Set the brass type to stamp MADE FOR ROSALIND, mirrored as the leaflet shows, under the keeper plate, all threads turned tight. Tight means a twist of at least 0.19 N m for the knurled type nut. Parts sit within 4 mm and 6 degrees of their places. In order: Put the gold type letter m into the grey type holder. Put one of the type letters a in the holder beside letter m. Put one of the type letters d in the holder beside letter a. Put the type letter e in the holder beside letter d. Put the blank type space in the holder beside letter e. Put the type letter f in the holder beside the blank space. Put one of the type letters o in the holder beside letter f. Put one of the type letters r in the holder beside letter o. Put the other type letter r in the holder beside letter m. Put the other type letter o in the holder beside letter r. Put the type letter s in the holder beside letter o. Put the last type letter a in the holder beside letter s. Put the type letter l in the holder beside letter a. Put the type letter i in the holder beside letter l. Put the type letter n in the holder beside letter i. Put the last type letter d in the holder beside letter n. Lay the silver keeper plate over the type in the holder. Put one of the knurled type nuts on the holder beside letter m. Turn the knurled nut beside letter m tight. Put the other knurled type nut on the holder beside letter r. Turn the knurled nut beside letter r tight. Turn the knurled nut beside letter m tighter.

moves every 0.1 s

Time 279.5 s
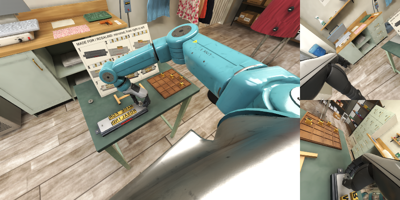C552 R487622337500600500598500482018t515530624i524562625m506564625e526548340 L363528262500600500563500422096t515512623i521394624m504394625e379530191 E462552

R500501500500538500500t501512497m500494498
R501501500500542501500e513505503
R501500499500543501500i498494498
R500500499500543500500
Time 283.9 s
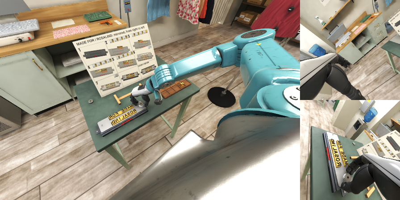C552 R487622336501600500403501523034t515522624i523571626m506571625e578548337 L363528262500600500563500422096t515512623i521394624m504394625e379530191 E462552

R500500501500468500500i500501500
R500500502500469500500
R500500501500470500500
R500500500500470500500e487499505
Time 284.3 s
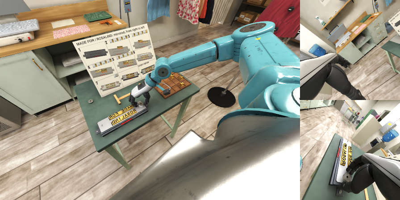C552 R487622337501600501403501477034t515522625i524572626m506571625e575545338 L363528262500600500563500422096t515512623i521394624m504394625e379530191 E462552

R500500499499465500500
R500500500499457500500
R500500499500450500500e465509509
R499500499500446500500
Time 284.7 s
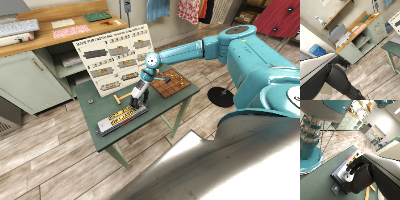C552 R487622337500600500434500425034t515522625i524572626m506571625e564548341 L363528262500600500563500422096t515512623i521394624m504394625e379530190 E462552

R499500500500443500500
R500500500500442500500e448503504
R500500500501442499500
R500500500501442499500e452498498
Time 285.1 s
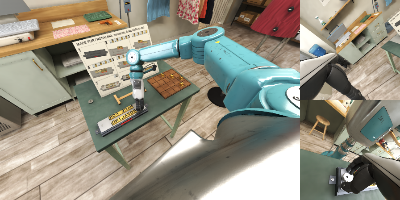C552 R487622337499600500513500401034t515522625i524572626m506571625e543550343 L363528262500600500563500422096t515512623i521394624m504394625e379530190 E462552

R501500500501442499500
R501500501501442499500e465494494
R500500501501442499500t500505500i500496500m500496500
R500500501502442500500t500506500i500495500m500495500e479491496
